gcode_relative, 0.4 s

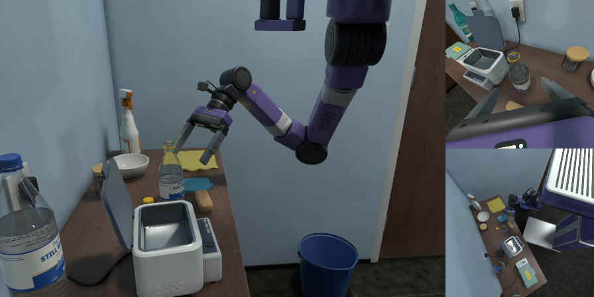R 619 276 161, 2 74 -67, 100 -3 0, 106. Camera -13 877 501, 61 -71 -35, -76 -65 -1

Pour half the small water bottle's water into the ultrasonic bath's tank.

G91 G1 X-0.2 Y0.6 Z-4.0 A-0.1 B0.0 C-0.2 S105.8
